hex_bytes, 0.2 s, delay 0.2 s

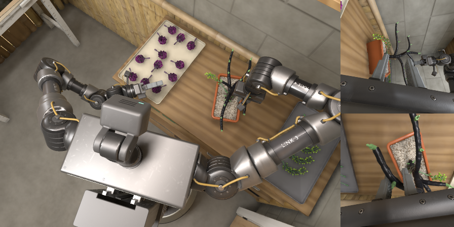R 268 981 342, -1 100 0, -93 -1 36, 22. L -88 1036 450, 96 3 29, 14 -93 -35, 36. Base. Camera 1983, -4 96 28, 100 4 0

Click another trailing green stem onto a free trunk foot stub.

8018057F47F97FE649B29800800800800800800AD18018007FD
